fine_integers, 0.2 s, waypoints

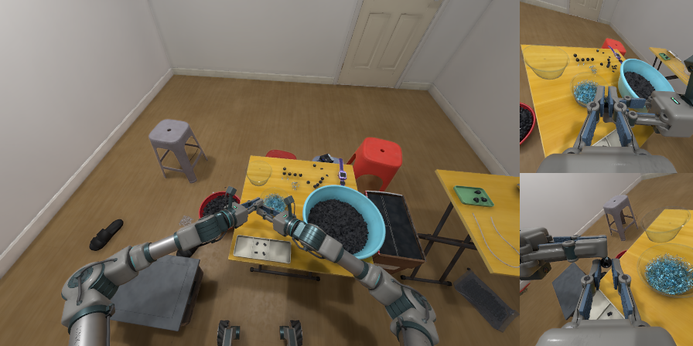R 607 -11 183, 62 70 -36, 61 -71 -35, 17. L 625 6 215, 62 -70 -35, -60 -71 36, 5. Base. Head 0 52. Camera 256 0 868, 62 0 -79, 0 -100 0
60703,-1055,18347,-20968,-4955,-12074,1748,62471,562,21498,20971,-4857,12125,521,0,0,0,-6,9013

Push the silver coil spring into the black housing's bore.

60708,-1056,18347,-20969,-4955,-12075,0,62246,562,21144,20962,-4857,12128,0,0,0,0,-9,9014
